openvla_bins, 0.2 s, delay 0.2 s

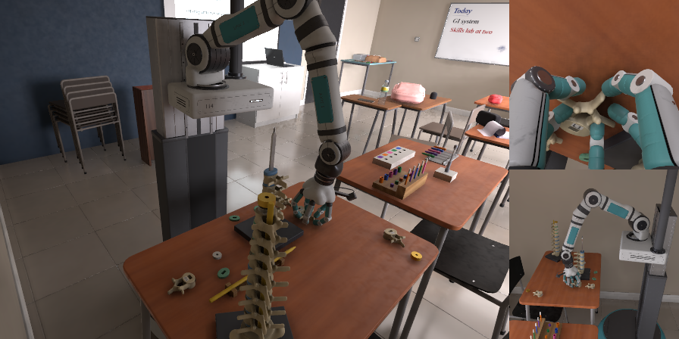R 176 152 971, -18 81 55, -89 10 -44, 40, tips 0 -29 144, 26 -8 144, 15 20 143, -14 27 145, -29 -13 145. Base. Camera 574, 5 -90 -44

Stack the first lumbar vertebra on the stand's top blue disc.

129 125 127 128 128 128 33 128 128 128 128 128 127 128 128 128 128 128 128 128 128 128 128 128 128
